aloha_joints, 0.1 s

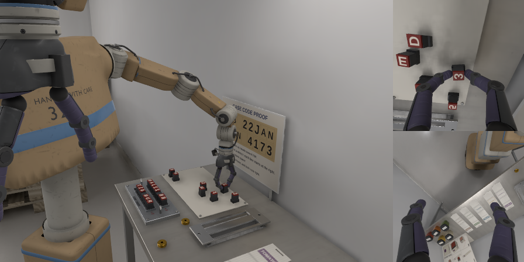R joints 160 36 -146 104 -77 48 47, 338 -371 481, 0 0 -100, 0 100 0, 126, tips 0 -74 146, 0 74 147. L joints 65 47 -103 51 -54 5 -30, 386 497 32, 0 0 -100, 61 79 0, 22, tips 0 20 146, 0 -19 147. Torso joints 704. Base. Camera 580 -618 630, -26 92 -30, 96 28 0
[1.128, 0.814, -1.795, 0.885, -0.949, 0.090, -0.524, 0.17, 0.000, 0.020, 0.146, 0.000, -0.019, 0.147, 2.799, 0.632, -2.542, 1.822, -1.336, 0.839, 0.814, 1.00, 0.000, -0.074, 0.146, 0.000, 0.074, 0.147, 0.704, 0.000, 0.000, 0.000]

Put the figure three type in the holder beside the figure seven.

[1.128, 0.815, -1.795, 0.886, -0.948, 0.089, -0.524, 0.03, 0.000, 0.016, 0.146, 0.000, -0.014, 0.147, 2.799, 0.632, -2.542, 1.823, -1.336, 0.839, 0.815, 1.00, 0.000, -0.074, 0.146, 0.000, 0.074, 0.147, 0.704, 0.000, 0.000, 0.000]
